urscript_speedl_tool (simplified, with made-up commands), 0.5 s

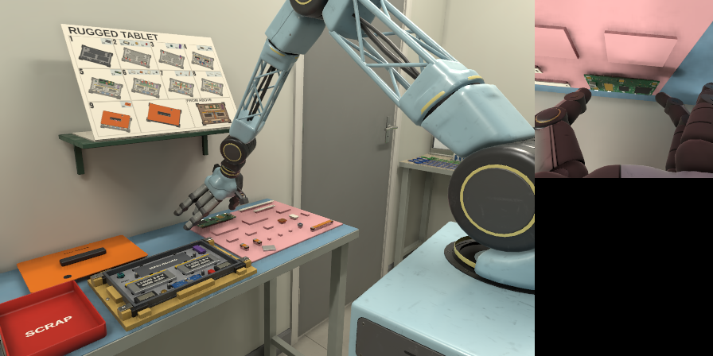R -170 405 1125, -32 85 42, -74 5 -67, 112, tips 0 -69 176, 30 125 157, 0 66 178, -30 124 157. Base. Camera 461, 0 25 97, 100 0 0

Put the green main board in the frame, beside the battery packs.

speedl(in_tool([0.002, -0.002, 0.040, 0.01, 0.00, 0.01]), a=5)
rq_move(66)
set_thumb([0.000, 0.000, 0.000])
set_index([0.000, 0.000, 0.000])
set_middle([0.000, 0.000, 0.000])
set_ring([0.000, 0.000, 0.000])
set_base([0.000, 0.000, 0.000])
